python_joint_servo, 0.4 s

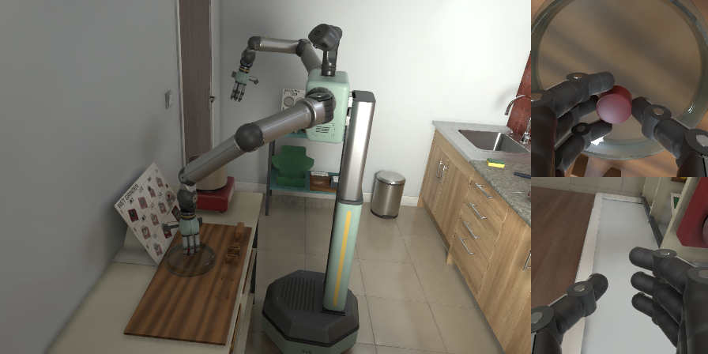R joints 140 62 -130 103 -76 17 22, 554 -393 467, 27 9 -96, -28 96 1, 19, tips 0 -19 145, 23 17 147, 0 18 147, -23 17 146. L joints 81 53 -125 64 -51 11 -133, 519 525 73, -2 3 -100, 50 -86 -3, 25, tips 0 18 145, 23 -13 144, 0 -25 147, -23 -13 144. Torso joints 874. Base. Camera 55 1762 1016, 13 -90 -43, -99 -16 5
right.servo_j([2.451, 1.081, -2.262, 1.793, -1.319, 0.303, 0.384])
right.gripper.move(0.019)
right.move_thumb(0.000, -0.019, 0.145)
right.move_index(0.023, 0.017, 0.147)
right.move_middle(0.000, 0.018, 0.147)
right.move_ring(-0.023, 0.017, 0.146)
left.servo_j([1.417, 0.930, -2.178, 1.120, -0.883, 0.188, -2.323])
left.gripper.move(0.025)
left.move_thumb(0.000, 0.018, 0.145)
left.move_index(0.023, -0.013, 0.144)
left.move_middle(0.000, -0.025, 0.147)
left.move_ring(-0.023, -0.013, 0.144)
torso.move(0.874)
base.move(0.000, 0.000, 0.000)

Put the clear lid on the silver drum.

right.servo_j([2.450, 1.081, -2.262, 1.792, -1.318, 0.303, 0.383])
left.servo_j([1.572, 0.974, -2.125, 1.359, -1.049, 0.093, -2.202])
left.gripper.move(0.010)
left.move_thumb(0.000, 0.007, 0.141)
left.move_middle(0.000, -0.009, 0.142)
left.move_ring(-0.023, -0.012, 0.144)
